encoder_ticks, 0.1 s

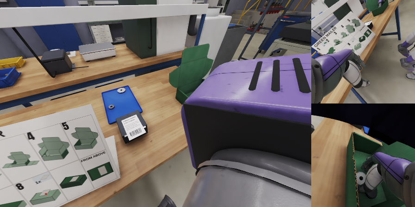R joints 6 62 52 48 90 -96 -98, 232 -662 29, 0 0 -100, 76 64 -1, 55, tips 15 11 124, 24 82 125, 6 81 125, -10 40 65. L joints 75 127 -76 130 140 -41 -81, 249 371 134, 0 0 -100, -57 82 0, 42, tips 15 -18 124, 21 -75 125, 4 -75 126, -13 -76 122. Torso joints 403. Base. Head -50 45. Camera 148 -62 485, 45 -54 -71, -77 -64 0
2116,2753,2634,2591,3073,953,933,55,15,11,124,24,82,125,6,81,125,-10,40,65,2902,3490,1183,3531,3645,1582,1130,42,15,-18,124,21,-75,125,4,-75,126,-13,-76,122,403,0,0,2048,1479,2560

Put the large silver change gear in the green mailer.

2080,2764,2693,2634,3076,920,976,56,15,11,124,24,81,125,6,81,125,-10,40,66,2902,3490,1183,3531,3645,1582,1130,42,15,-19,124,21,-75,125,4,-74,126,-13,-75,122,403,0,0,2048,1480,2560
